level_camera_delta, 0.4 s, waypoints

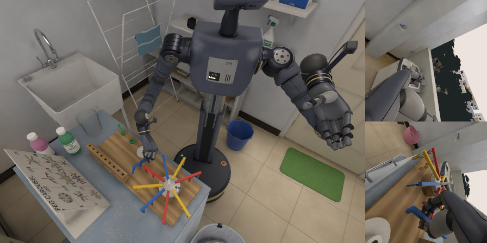R -168 919 532, -34 85 -41, 78 1 -62, 6, tips 15 35 123, 24 57 125, 6 57 125, -10 40 62, -21 40 56. L 340 346 298, -68 -4 -73, -68 -34 65, 96, tips 15 12 123, 21 -106 124, 4 -106 125, -13 -107 122, -28 -104 102. Base. Camera 1003, 2 76 65, 100 -2 0

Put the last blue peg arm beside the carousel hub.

R510420490506484496494t503520492i498489496m499488494r500500496l500500498 L501499500 B500500500
